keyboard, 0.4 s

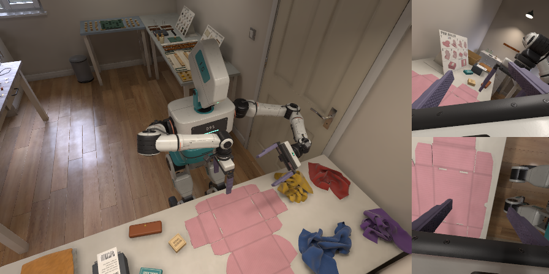R 99 896 630, 3 100 -8, -37 9 92, 128. L 285 770 600, -81 1 -59, -48 -58 66, 128. Base. Camera 1054, 1 69 72, 100 -2 0

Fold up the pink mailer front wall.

L> a22 f59 w13 k7 e12 l24
